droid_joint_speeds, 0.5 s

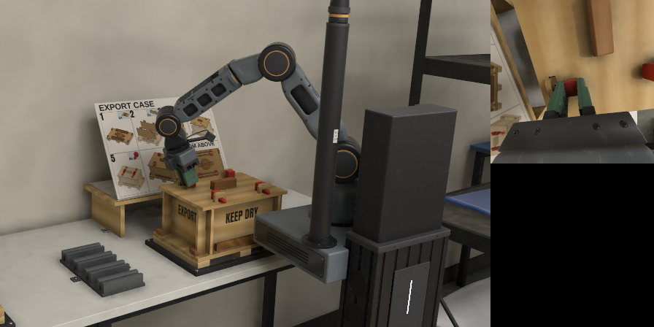R joints -50 31 98 -15 69 145, 368 296 207, 1 -37 -93, -100 -4 1, 19. Torso joints 548. Base. Camera -1184 1188 748, 79 -55 -26, -56 -83 5

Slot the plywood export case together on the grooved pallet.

[0.00, -0.06, -0.01, 0.01, 0.06, -0.02, 0.64, 0.000, 0.000, 0.000, 0.000]
